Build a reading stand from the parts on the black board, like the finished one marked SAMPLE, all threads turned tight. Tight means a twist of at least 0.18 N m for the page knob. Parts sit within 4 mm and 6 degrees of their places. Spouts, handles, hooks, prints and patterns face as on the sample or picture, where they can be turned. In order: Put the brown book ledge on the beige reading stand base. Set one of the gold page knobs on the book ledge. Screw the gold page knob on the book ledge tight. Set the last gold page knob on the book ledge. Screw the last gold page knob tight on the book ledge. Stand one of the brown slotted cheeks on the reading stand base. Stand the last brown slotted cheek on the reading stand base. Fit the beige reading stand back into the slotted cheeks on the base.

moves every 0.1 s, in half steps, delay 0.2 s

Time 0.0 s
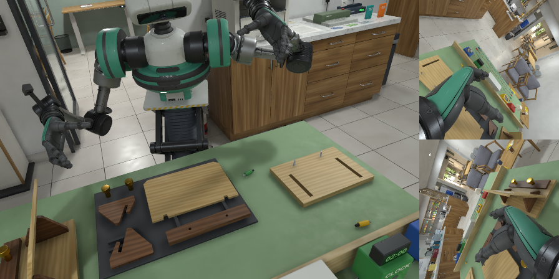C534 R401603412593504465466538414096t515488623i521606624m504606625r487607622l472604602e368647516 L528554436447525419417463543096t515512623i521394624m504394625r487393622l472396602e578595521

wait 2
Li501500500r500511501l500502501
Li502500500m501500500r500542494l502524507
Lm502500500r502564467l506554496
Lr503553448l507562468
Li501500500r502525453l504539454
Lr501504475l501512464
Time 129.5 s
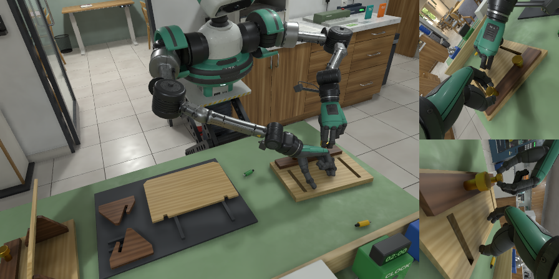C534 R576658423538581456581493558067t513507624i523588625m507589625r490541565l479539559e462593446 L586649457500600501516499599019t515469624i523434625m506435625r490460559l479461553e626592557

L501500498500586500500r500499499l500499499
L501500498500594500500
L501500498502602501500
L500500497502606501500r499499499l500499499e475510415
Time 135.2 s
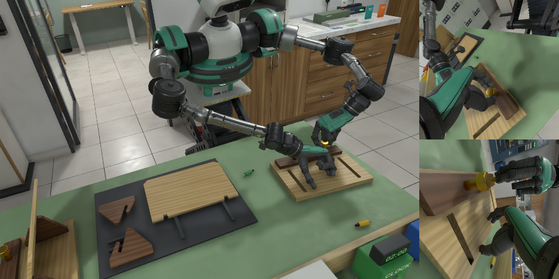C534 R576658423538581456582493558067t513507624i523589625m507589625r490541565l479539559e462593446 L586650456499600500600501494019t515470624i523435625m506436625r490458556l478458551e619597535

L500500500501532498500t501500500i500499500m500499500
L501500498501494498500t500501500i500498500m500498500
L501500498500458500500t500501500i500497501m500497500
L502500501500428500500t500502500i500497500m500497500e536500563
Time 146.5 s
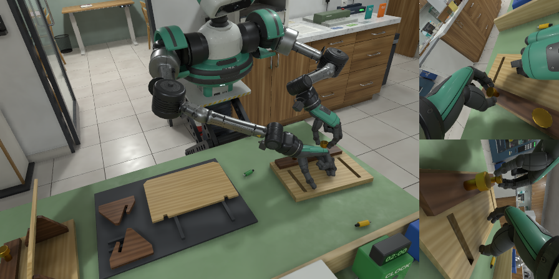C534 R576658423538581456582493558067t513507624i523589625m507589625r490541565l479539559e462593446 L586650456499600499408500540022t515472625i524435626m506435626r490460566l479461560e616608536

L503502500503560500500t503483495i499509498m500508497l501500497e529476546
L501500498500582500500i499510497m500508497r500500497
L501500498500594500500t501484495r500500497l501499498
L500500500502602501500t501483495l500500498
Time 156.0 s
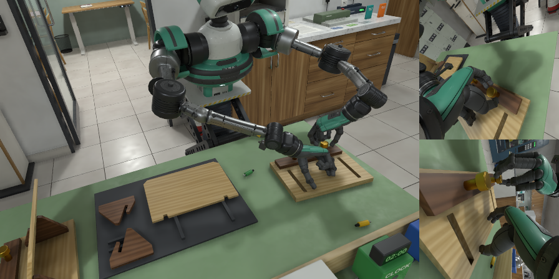C534 R576659423538581456582493557067t513507624i523589625m507589625r490541565l479539559e462593446 L586650456499600500593501463034t520477624i524428625m507428625r490460558l478459552e612601525

Ll500500504
R498506499 Lr500499503
R497500500 L500496500r500500502
R495486506 L500480500
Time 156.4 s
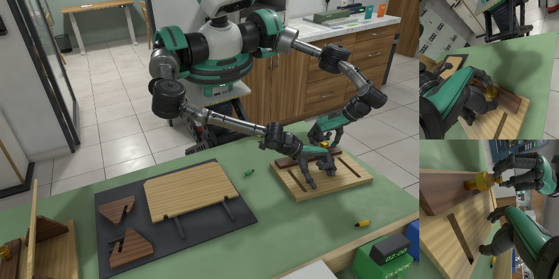C534 R576658423538581456582493557067t513507624i523589625m507589625r490541565l479539559e462593446 L586650456499600500593501463040t515481625i524426626m507426625r490459564l478461558e612601525

R488470508e488466495 L500462500r500501501
R473456501503508500500t500498500i500501500m500501500 L504450498500494494500
R453458491507516501500t500496500i500503500m500503500r500500501l500500501 L507448495498486490500
R434472475511524502500t500495500i500504500m500505500 L509460492496476486500e515474510
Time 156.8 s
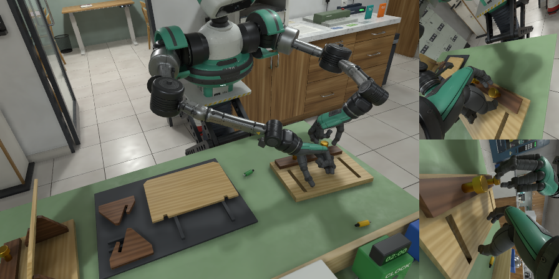C534 R574656423537582456582494558068t515506625i524589625m507589625r490541565l479539559e460590445 L586646456499600501593501463040t515481625i524426626m507426625r490459566l478461559e613599525

R425486461514532502500t500496500 L513474491496470483500
R422492456516534500500 L516482490493466483500
R419492456516534500500e444464507 L516482490491466487500
R418494458516536500500e451468508 L516484490489466491500
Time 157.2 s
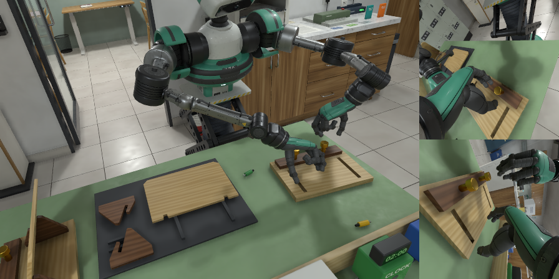C534 R561650419529585456590491542076t515502625i524593625m507593626r490541566l479539559e450580445 L589638454509600499597491478040t515481625i524426626m507426625r490460566l478461559e615594527

R419492456516536500500e448476511 L515484492487464494500
R419494456516536503500 L515486492485464495500
R417492455514536502500 L515486492486466498500
R417494455514536502500 L514486493486466501500
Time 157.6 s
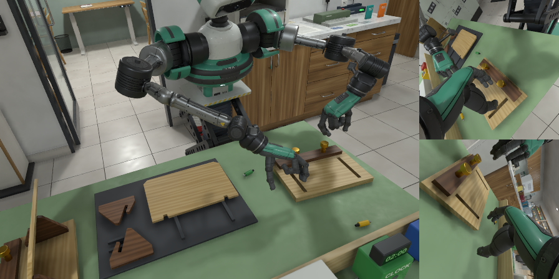C534 R546649411520589460597487520078t515501625i524593625m507593625r490541566l479539559e438574446 L592635452517598496599483501040t515481625i524426626m507426625r490460566l478461559e619593533

R417494455516534500500 L514486493485466503500
R420494455516534500500e460496516 L514486493483466504500
R420494455516536500500e466492515 L514488493482466506500
R417494455516536503500 L515490495482466506500
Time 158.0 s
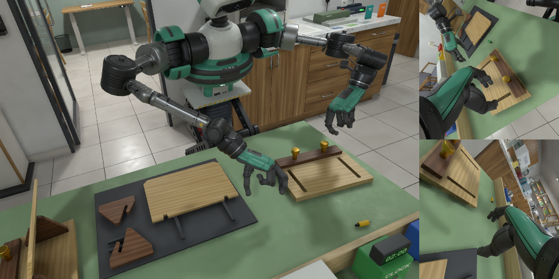C534 R526647400508594467599487489078t515501625i524593625m507593625r490541566l479539559e427573450 L596631450520598490594485531040t515481625i524426626m507426625r490460566l478461559e622592540

R417494455516534503500e460514518 L515488495483466507500
R417492455514534502500 L512486495482466508500
R416494454516536500500 L512488495481468510500
R419494453516536500500 L512490495482468511500
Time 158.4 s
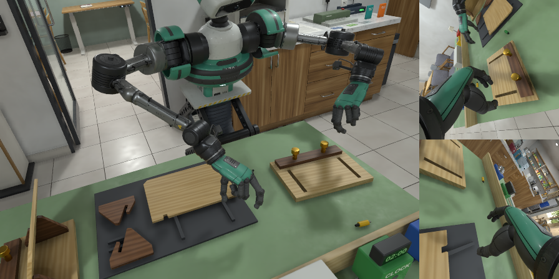C534 R510646392501597476594490466078t515501625i524593625m507593625r490541566l479539559e419574454 L599629448519597483585492553040t515481625i524426626m507426625r490460566l478461559e624592549

R419494453514534502500 L512490495482468511500
R417494455514534502500e489498506 L512488495481470513500
R416494454514536502500e492496506 L512490495481470513500
R416492454514536502500e499494502 L512490495480470511500
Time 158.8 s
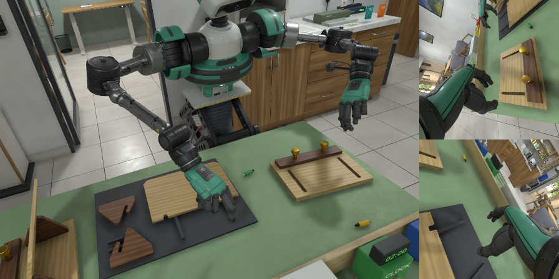C534 R490645381496599489580497440078t515501625i524593625m507593625r490541566l479539559e414575456 L601626447516595474567508574040t515481625i524426626m507426625r490460566l478461559e626593557

R417492455514534502500 L511490496480470511500
R419494456514534502500 L511490496480470514500
R425496459514532502500 L512490495480470514500
R442496466510524501500 L512490495478472513500
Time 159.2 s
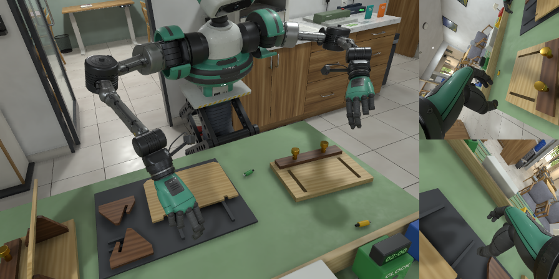C534 R472644372494600502562505421078t515501625i524593625m507593625r490541566l479539559e413574457 L604624445514592464548525584040t515481625i524426626m507426625r490460566l478461559e626592564

R460498476507516501500 L512490495477472512500
R478496489 L514490496475472513500
R494498498500504500500 L511490496475472513500
L511490496475472513500
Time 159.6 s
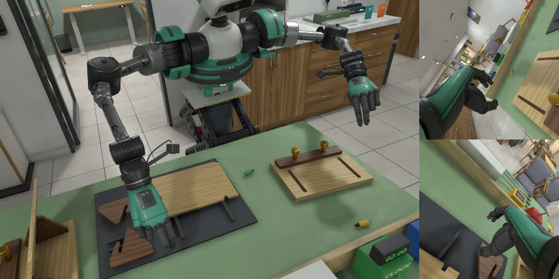C534 R459643365495599512546512412078t515501625i524593625m507593625r490541566l479539559e415576455 L606622443514587453526542587040t515481625i524426626m507426625r490460566l478461559e626593569

L512490495475474513500
L514490493474474512500e495524503
L512488492472474510500
L511488494472474508500
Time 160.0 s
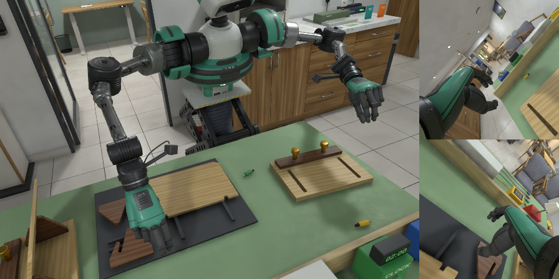C534 R459643365496599512544513411078t515501625i524593625m507593625r490541566l479539559e415576455 L609619442516580442504559581040t515481625i524426626m507426625r490460566l478461559e625596572

L512490495472476508500
L511492496474478506500
L510492495480482504500
L505494497489490501500
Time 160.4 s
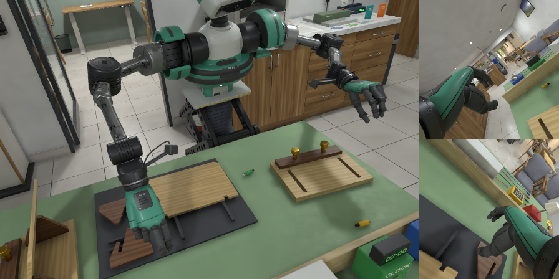C534 R459643365495599512544513411078t515501625i524593625m507593625r490541566l479539559e415576455 L612617440522568431485573567040t515481625i524426626m507426625r490460566l478461559e623604572

hold
hold
hold
hold
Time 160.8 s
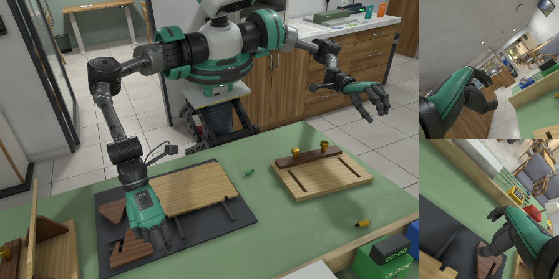C534 R459643365495599512544513411078t515501625i524593625m507593625r490541566l479539559e415576455 L614615439527562426478578558040t515481625i524426626m507426625r490460566l478461559e621609571

hold
L497500500
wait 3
B500497495
B499488482
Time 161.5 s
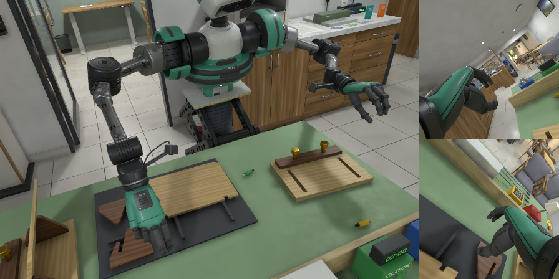C534 R459643365495599512544513411078t515501625i524593625m507593625r490541566l479539559e415576455 L613616439527562426478578558040t515481625i524426626m507426625r490460566l478461559e621609571

B498478468
L490496496500500500500 B497475464
R489504498 B498481472
hold
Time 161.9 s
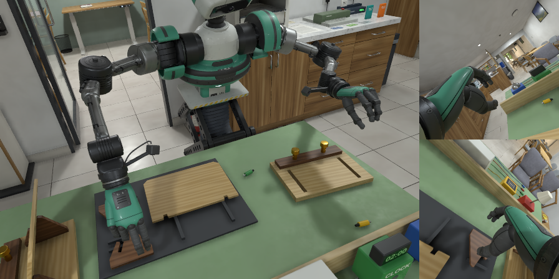C534 R442643366496599512539513409078t515501625i524593625m507593625r490541566l479539559e406576458 L601616430522562425482578559040t515481625i524426626m507426625r490460566l478461559e618609563

hold
hold
hold
hold
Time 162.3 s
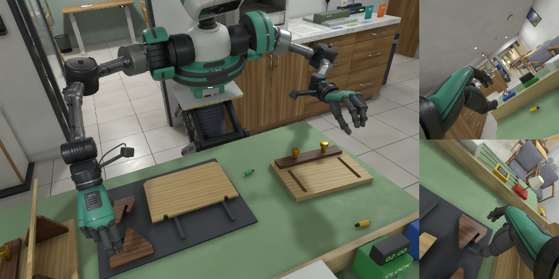C534 R432643367497599512536512407078t515501625i524593625m507593625r490541566l479539559e396576461 L592616426519562424484578560040t515481625i524426626m507426625r490460566l478461559e613609555

hold
hold
hold
hold
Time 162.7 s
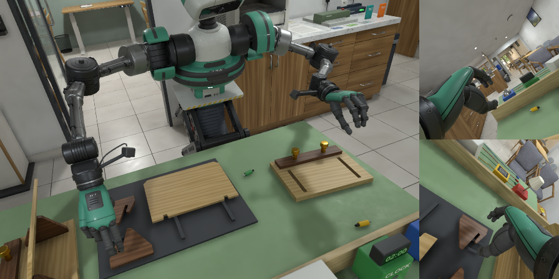C534 R431643367497599512536513407078t515501625i524593625m507593625r490541566l479539559e397576461 L592615425519562424484578560040t515481625i524426626m507426625r490460566l478461559e613609555

hold
R501516493
R503532487500498500500
R506538487
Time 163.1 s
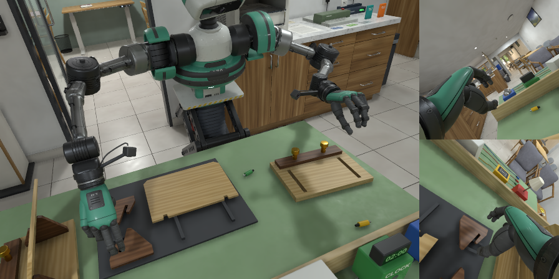C534 R431643366497599512536512407078t515501625i524593625m507593625r490541566l479539559e397576461 L592615426519562424484578560040t515481625i524426626m507426625r490460566l478461559e613609555

R505532488500498500500
R504518493
hold
hold
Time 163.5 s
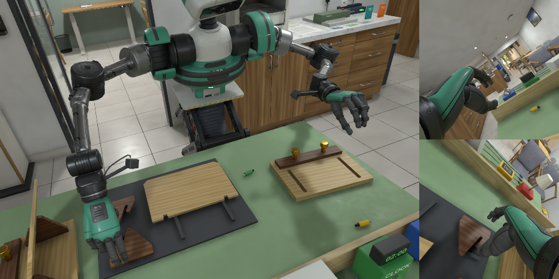C534 R433651364497599513537513408078t515501625i524593625m507593625r490541566l479539559e401579458 L592616425519562424484578560040t515481625i524426626m507426625r490460566l478461559e613609555

R500498500
R500502500
R499514502
R499526504
R499532504
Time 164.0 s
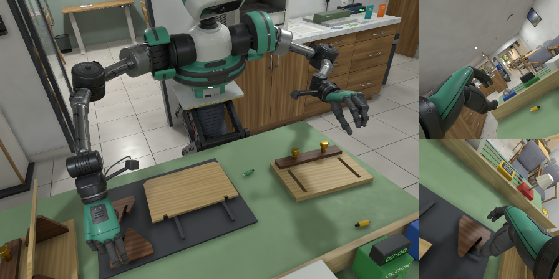C534 R432651364497599512537513408078t515501625i524593625m507593625r490541566l479539559e401579458 L592615426519562424484578560040t515481625i524426626m507426625r490460566l478461559e613609555

R499532504
R499528504
R499524504
R499514502
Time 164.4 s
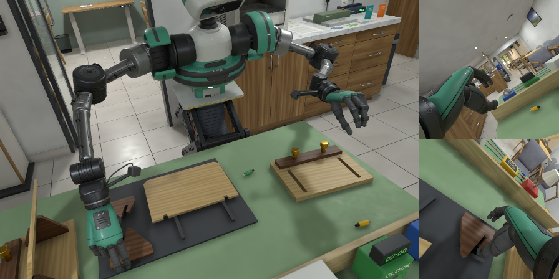C534 R432657364497599512537513408078t515501625i524593625m507593625r490541566l479539559e401582457 L592616426519562424484578560040t515481625i524426626m507426625r490460566l478461559e613609555

hold
hold
Rt500502500i500496500m500497500
Rt500508500i500490500m500492500
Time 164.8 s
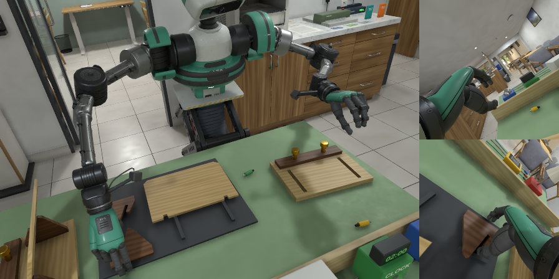C534 R432661365497599512537513408078t515501625i524593625m507593625r490541566l479539559e402583457 L592616426519562424484578560040t515481625i524426626m507426625r490460566l478461559e613609555

Rt500511500i500487500m500488500
Rt500511500i500494500m500489500
Rt500503500i500495500m500500499
Ri500498500m500499499
Rt500505500i499495500m500498499r500500499l500500499
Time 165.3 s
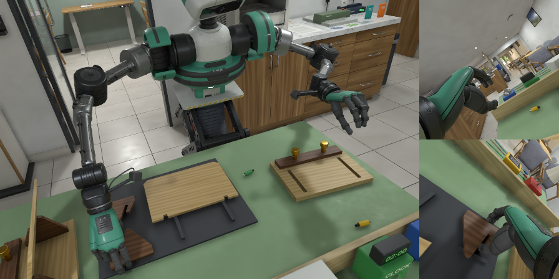C534 R432661365497599512537513408062t515508625i524583625m507588626r490541566l479539559e402583457 L592616426519562424484578560040t515481625i524426626m507426625r490460566l478461559e613609555

Rt501512499i499494500m500494499r500500497l501500497
Rt501514499i499493500
Rt501514498i499490499m500493499r500500497
Rt501514499i499489499r499500497l501500498
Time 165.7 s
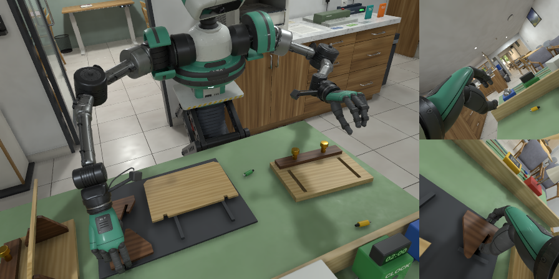C534 R432661365497599512537513408057t515511625i524582625m507584625r490541565l479539558e402583457 L592615426519562424484578560040t515481625i524426626m507426625r490460566l478461559e613609555

Rm499493500l500500498
Rr500500497l500500498
R502496501t501514498r500501497l500500498
R502488501
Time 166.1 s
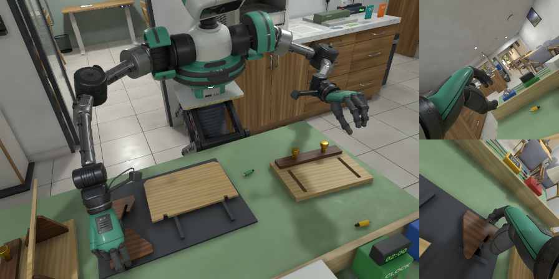C534 R432661365497599512537513408053t515513624i524580625m506581625r490540561l479539555e402583457 L592616426519562424484578560040t515481625i524426626m507426625r490460566l478461559e613609555

R500476500m500495499r500501497l500501498
R500462500e495480503
R500452500e493476505
R499452502t501513499r500501499l500501499
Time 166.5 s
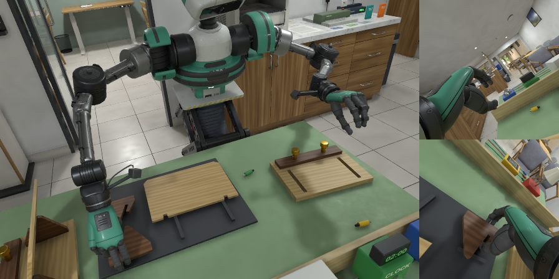C534 R432658365497599512537513408053t515513624i523580625m506581625r490541558l479539553e401582458 L592616425519562424484578560040t515481625i524426626m507426625r490460566l478461559e613609555

R499460502m500496499
R500478500t501512499l500501499
Ri500492499r499501499l500501499
R500498500
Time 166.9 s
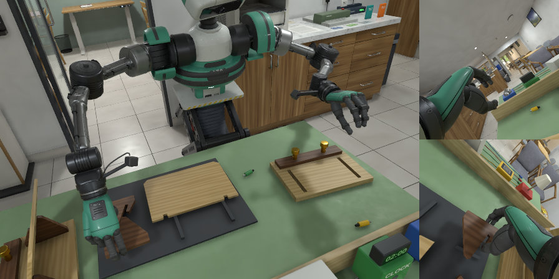C534 R432648365496599512537513408053t515512624i523580625m506581625r490542557l478541552e399578459 L592615426519562424484578560040t515481625i524426626m507426625r490460566l478461559e613609555

hold
hold
hold
R516498509504504495500 L482500500501504496500t500495500i500506500m500504500
R534496516508508491500 L460500500502510491500
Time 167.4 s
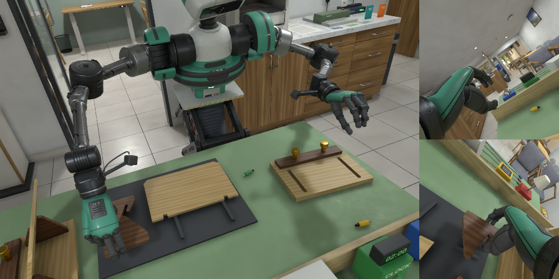C534 R432648365497599512537513408053t515512624i524579625m506581625r490543556l478542551e399578459 L592616426519562424484578560040t515481625i524426626m507426625r490460566l478461559e613609555

R556494527513512488500 L433500501502516486500t500495500i500506500m500504501
R574492537517516483500 L412502501503522481500t500496500i500503500m500504501
R585492542518520479500e505486497 L398504499503526479500t500496499i500504499m500502499
R587492543520522477500 L392504499504528477500t501485496i499508498m499507497r500500498l501500498
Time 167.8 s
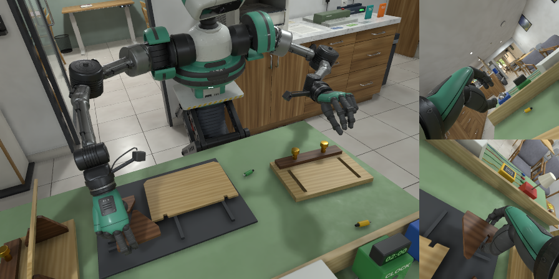C534 R441647369505598519532517407053t515512624i524579625m506581625r490543556l478542551e400578459 L582616426518562423495578562030t515476625i524432626m507430626r490460566l478461559e613610554

R590490546521522479500 L392502499504528477500t500499500i499500500m500502500r500499500l501500500e493506462
R590490546522522477500 L391502501504528477500i500498501r500500501e493502457
R590492546521522476500 L391502501504528474500r500500501l500500501e489502451
R590494546520522477500 L389504499505530476500
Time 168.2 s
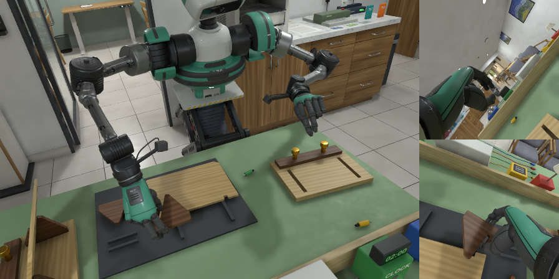C534 R458646378521593530521525406053t515512624i524579625m506581625r490543556l478542551e401575458 L562616426513561422518576562015t516466622i523437624m506435624r490460565l479461558e611613547

R590492546520522477500 L391502498504530477500
R590494546522522477500 L392502499504528477500
R590494546521522476500e516498490 L392502499504528477500e478490431
R590492546520520477500e518494492 L396502498503528479500e476484429
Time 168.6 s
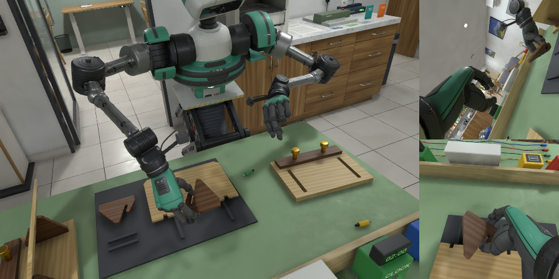C534 R481644389544581539510538408053t515512624i524579625m506581625r490543556l478542551e403575457 L535617426507561421547568557024t515473624i524434626m507433626r490460566l479461559e608614536

R585492545518520479500e519494490 L415510488503522481500
R578494541517518480500 L439520476503516487500
R558494531513514485500 L467522471502510494500
R537498521509510489500 L488522474
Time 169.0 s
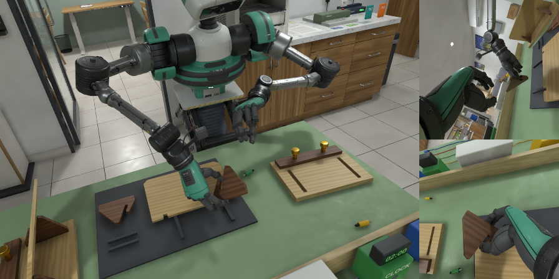C534 R500642399562567541503550413053t515512624i524579625m506581625r490543556l478542551e406574455 L515619424503562421566558548024t515473624i524434626m507433626r490460566l479461559e602612521

R518498510505504494500 L499512483
R506498502 L500504494500500500500
hold
hold
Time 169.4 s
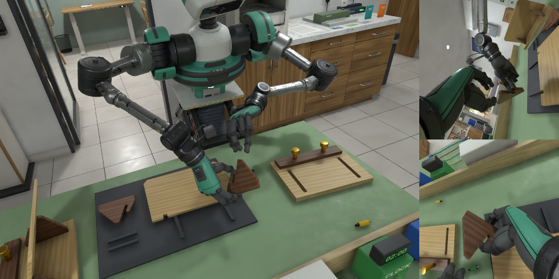C534 R507641403568560541502555416053t515512624i524579625m506581625r490543556l478542551e408574454 L512623420501562422568557546024t515473624i524434626m507433626r490460566l479461559e598613516

hold
hold
L502498501
hold
L502498501
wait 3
L501510490497502500500
L503520479
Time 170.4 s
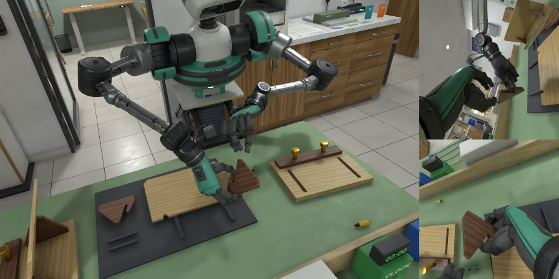C534 R507641403568560541502555417053t515512624i524579625m506581625r490543556l478542551e409574454 L512622420502562422568556547024t515473624i524434626m507433626r490460566l479461559e599613517

L502526470497500500500
L502528464
L500528463
L502526464
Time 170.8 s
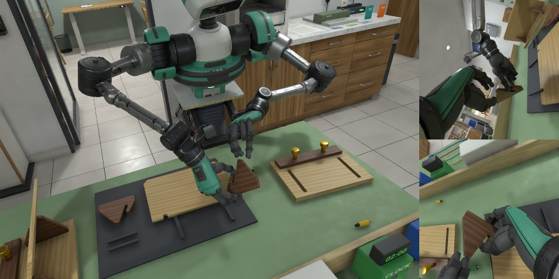C534 R507641403568560541502555417053t515512624i524579625m506581625r490543556l478542551e409574454 L513625417501561421569557545024t515473624i524434626m507433626r490460566l479461559e597615516

L501524469
L503520476
L500510487
hold
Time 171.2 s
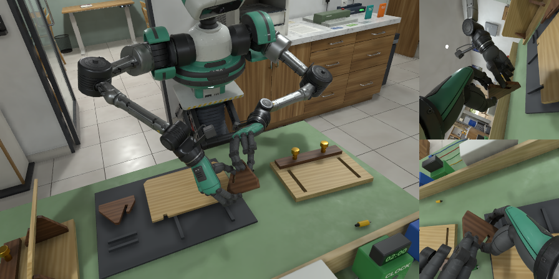C534 R507641403568560541502555417053t515512624i524579625m506581625r490543556l478542551e409574454 L513632408501561421568557545024t515473624i524434626m507433626r490460566l479461559e593618513

hold
Lt500497500i500504500m500504500
Lt500495500i500506500m500506500
Lt500495500i500507500
Lt500495500i500507500m500506500
